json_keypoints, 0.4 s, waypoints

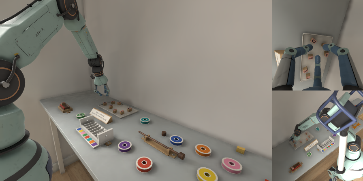R 477 374 102, 26 19 -95, 93 -31 20, 34, tips 0 -24 146, 22 12 147, -23 13 147. Base. Camera 48 -498 372, 62 74 -26, 76 -65 -2
{"arm": {"points": [445.2, 350.6, 215.3, 451.3, 381.9, 96.5, 501.9, 365.3, 107.1], "thumb": [0.0, -24.5, 146.4], "index": [21.5, 12.5, 146.8], "middle": [-22.5, 13.0, 146.6]}, "base": [0.0, 0.0, 0.000]}

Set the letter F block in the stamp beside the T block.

{"arm": {"points": [536.4, 325.0, 195.9, 517.1, 326.9, 74.4, 570.9, 331.4, 78.0], "thumb": [0.0, -24.0, 146.0], "index": [21.4, 12.4, 146.8], "middle": [-22.6, 12.9, 146.8]}, "base": [0.1, -0.2, 0.000]}
